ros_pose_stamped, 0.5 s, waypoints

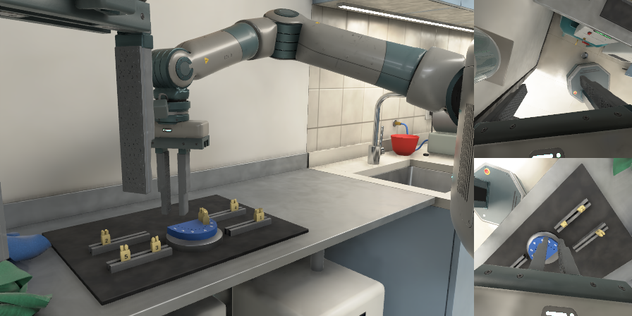R 604 6 95, -1 0 -100, 99 16 -1, 23. L 430 436 253, 0 0 -100, 0 -100 0, 128. Base. Camera 233 643 336, 35 -92 -19, -93 -36 0
right_pose: {position: {x: 0.6040, y: 0.0065, z: 0.0950}, orientation: {x: -0.648, y: -0.761, z: 0.003, w: 0.001}}
right_gripper: {position: 0.0234}
left_pose: {position: {x: 0.4301, y: 0.4363, z: 0.2530}, orientation: {x: 1.000, y: 0.000, z: -0.001, w: 0.000}}
left_gripper: {position: 0.1280}
base: {forward: 0.0000, left: 0.0000, turn_left: 0.000}

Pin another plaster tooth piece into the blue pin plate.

right_pose: {position: {x: 0.6558, y: 0.1069, z: 0.0704}, orientation: {x: -0.866, y: -0.499, z: 0.001, w: -0.001}}
left_pose: {position: {x: 0.4299, y: 0.4360, z: 0.2533}, orientation: {x: 1.000, y: 0.000, z: 0.000, w: 0.000}}
base: {forward: -0.0001, left: 0.0001, turn_left: 0.000}
